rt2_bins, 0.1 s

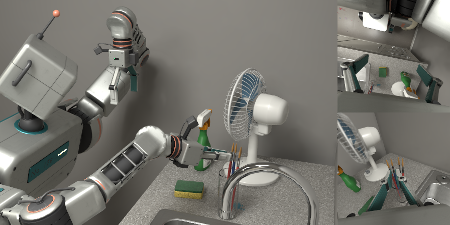R 711 131 1121, 59 71 -37, 77 -64 1, 12. L 324 266 1217, 0 0 -100, 0 100 0, 144. Camera 959 -991 1689, -33 88 -35, 94 35 -1

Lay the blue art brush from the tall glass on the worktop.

0 131 132 128 128 128 128 233 128 128 128 128 128 128 0
